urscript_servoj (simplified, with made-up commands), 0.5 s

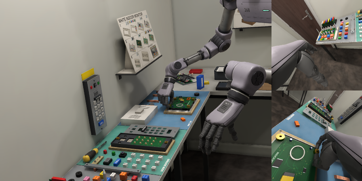R joints -14 31 92 57 -48 -45, 368 -397 29, 0 0 -100, 83 56 0, 4, tips 15 32 108, 22 58 109, 5 44 73, -11 40 64, -27 38 58. L joints 22 23 85 23 -71 -2, 593 424 223, 0 0 -100, -100 0 0, 96, tips 15 12 123, 26 -105 124, 5 -106 125, -16 -106 122, -40 -102 103. Torso joints 674. Base. Camera 1113 1197 706, -31 -90 -30, -93 36 -11
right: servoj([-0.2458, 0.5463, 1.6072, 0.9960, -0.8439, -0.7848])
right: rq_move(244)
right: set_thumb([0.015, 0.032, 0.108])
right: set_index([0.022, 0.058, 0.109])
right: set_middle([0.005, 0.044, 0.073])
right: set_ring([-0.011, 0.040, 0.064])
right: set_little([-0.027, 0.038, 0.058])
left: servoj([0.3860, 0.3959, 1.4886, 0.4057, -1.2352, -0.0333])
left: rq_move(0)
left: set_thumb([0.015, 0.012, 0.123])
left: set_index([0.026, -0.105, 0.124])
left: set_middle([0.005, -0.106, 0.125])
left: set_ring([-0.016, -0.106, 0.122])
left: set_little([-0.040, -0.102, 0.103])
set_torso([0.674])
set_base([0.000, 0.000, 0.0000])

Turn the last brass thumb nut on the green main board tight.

right: servoj([-0.3272, 0.3323, 1.6580, 0.1639, -0.6984, 0.2645])
right: rq_move(255)
right: set_thumb([0.018, 0.046, 0.102])
right: set_index([0.021, 0.046, 0.102])
right: set_middle([0.005, 0.044, 0.067])
right: set_ring([-0.011, 0.040, 0.059])
right: set_little([-0.027, 0.038, 0.055])
set_base([0.000, 0.000, -0.0002])
